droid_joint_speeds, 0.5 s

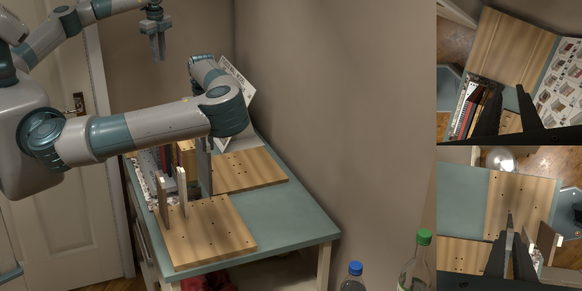R joints 112 48 -105 118 -77 85 -3, 528 -242 322, 0 0 -100, -94 35 -1, 11. L joints 102 36 -92 59 -85 100 -58, 753 364 374, 0 0 -100, 99 16 0, 26. Torso joints 836. Base. Camera -294 -1380 1146, 52 69 -51, 78 -62 -4

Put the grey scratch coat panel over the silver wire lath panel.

[0.26, -0.27, 0.18, -0.05, 0.37, 0.14, 0.25, 1.00, 0.00, 0.00, 0.00, 0.00, 0.00, 0.00, 0.00, 0.80, 0.000, 0.000, 0.000, 0.000]
